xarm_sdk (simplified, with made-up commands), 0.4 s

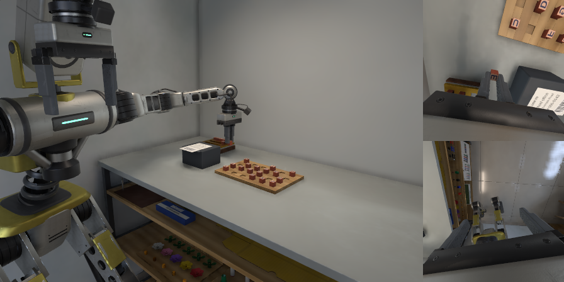R 313 -135 336, 0 0 -100, 0 -100 0, 110. L 247 652 83, 1 -1 -100, -30 -95 1, 15. Base. Camera 724 -478 396, -43 87 -25, 89 45 0
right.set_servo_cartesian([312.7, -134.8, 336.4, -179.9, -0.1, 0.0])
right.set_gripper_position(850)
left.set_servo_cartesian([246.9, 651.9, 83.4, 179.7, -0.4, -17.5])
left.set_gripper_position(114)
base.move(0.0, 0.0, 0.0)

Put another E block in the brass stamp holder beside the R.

right.set_servo_cartesian([312.8, -135.3, 336.3, -179.9, 0.0, 0.0])
left.set_servo_cartesian([175.1, 732.8, 83.7, 180.2, -0.1, -16.3])
left.set_gripper_position(0)
